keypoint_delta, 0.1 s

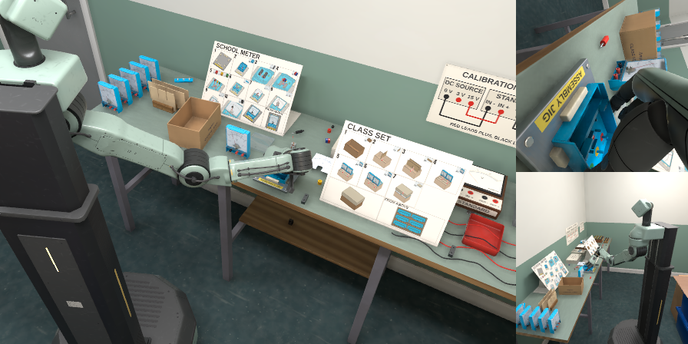R 111 1113 1221, 29 77 57, -89 -1 46, 65, tips 19 -1 149, 18 112 150, 8 54 76, -14 51 68. Base. Camera 1947, 2 68 73, 100 -2 0

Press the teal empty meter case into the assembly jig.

R500498500504501498496500502t500497500i500504500m500499501r500499501 B500500500
